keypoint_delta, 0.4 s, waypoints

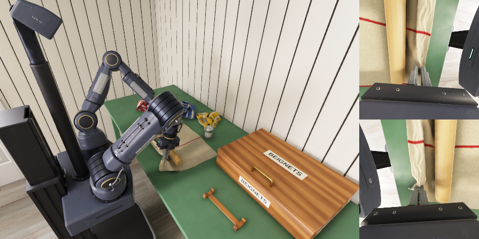R -81 735 762, -20 97 -12, 83 23 51, 2. L -181 734 933, -20 97 -13, -82 -23 -52, 8. Base. Camera 794, 0 55 84, 100 1 0

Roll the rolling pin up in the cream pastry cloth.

R507498503498499501490498496 L506498504501499501488496492 B500500500
